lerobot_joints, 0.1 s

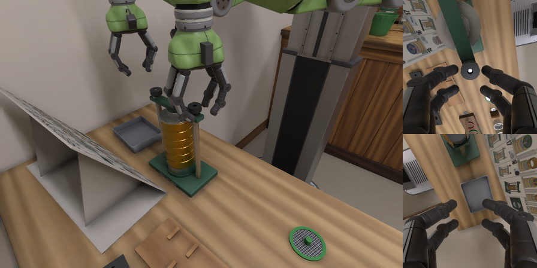R joints 1 15 51 52 104 165 119, 582 -203 259, 0 0 -100, 97 -26 0, 38, tips 18 -27 147, 18 27 147, -18 27 147, -18 -27 147. L joints -15 17 62 28 52 -137 53, 589 64 242, 0 0 -100, -97 24 0, 35, tips 19 25 146, 18 -26 147, -18 -26 146, -18 25 146. Torso joints 829. Camera 830 355 464, -51 -61 -60, -75 66 -3
{"right_j1.pos": 0.5, "right_j2.pos": 15.4, "right_j3.pos": 51.1, "right_j4.pos": 52.0, "right_j5.pos": 104.3, "right_j6.pos": 165.3, "right_j7.pos": 119.0, "right_grip.pos": 30, "right_thumb_x.pos": 18.4, "right_thumb_y.pos": -27.1, "right_thumb_z.pos": 146.8, "right_index_x.pos": 18.4, "right_index_y.pos": 27.3, "right_index_z.pos": 146.8, "right_middle_x.pos": -18.4, "right_middle_y.pos": 27.3, "right_middle_z.pos": 146.8, "right_ring_x.pos": -18.4, "right_ring_y.pos": -27.2, "right_ring_z.pos": 146.8, "left_j1.pos": -14.9, "left_j2.pos": 17.3, "left_j3.pos": 62.0, "left_j4.pos": 28.2, "left_j5.pos": 51.8, "left_j6.pos": -137.3, "left_j7.pos": 53.0, "left_grip.pos": 28, "left_thumb_x.pos": 18.6, "left_thumb_y.pos": 25.2, "left_thumb_z.pos": 146.4, "left_index_x.pos": 18.4, "left_index_y.pos": -25.8, "left_index_z.pos": 146.7, "left_middle_x.pos": -18.4, "left_middle_y.pos": -25.6, "left_middle_z.pos": 146.4, "left_ring_x.pos": -18.4, "left_ring_y.pos": 25.5, "left_ring_z.pos": 146.4, "t1.pos": 828.6}

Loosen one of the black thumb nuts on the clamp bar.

{"right_j1.pos": 0.5, "right_j2.pos": 15.4, "right_j3.pos": 51.1, "right_j4.pos": 52.0, "right_j5.pos": 104.3, "right_j6.pos": 165.3, "right_j7.pos": 119.0, "right_grip.pos": 30, "right_thumb_x.pos": 18.4, "right_thumb_y.pos": -27.4, "right_thumb_z.pos": 147.2, "right_index_x.pos": 18.4, "right_index_y.pos": 27.5, "right_index_z.pos": 146.2, "right_middle_x.pos": -18.4, "right_middle_y.pos": 27.5, "right_middle_z.pos": 146.2, "right_ring_x.pos": -18.4, "right_ring_y.pos": -27.4, "right_ring_z.pos": 146.2, "left_j1.pos": -15.2, "left_j2.pos": 20.6, "left_j3.pos": 55.6, "left_j4.pos": 32.4, "left_j5.pos": 53.2, "left_j6.pos": -139.4, "left_j7.pos": 23.8, "left_grip.pos": 28, "left_thumb_x.pos": 18.7, "left_thumb_y.pos": 25.1, "left_thumb_z.pos": 146.4, "left_index_x.pos": 18.4, "left_index_y.pos": -26.2, "left_index_z.pos": 146.7, "left_middle_x.pos": -18.4, "left_middle_y.pos": -25.7, "left_middle_z.pos": 146.4, "left_ring_x.pos": -18.4, "left_ring_y.pos": 24.7, "left_ring_z.pos": 146.6, "t1.pos": 828.8}
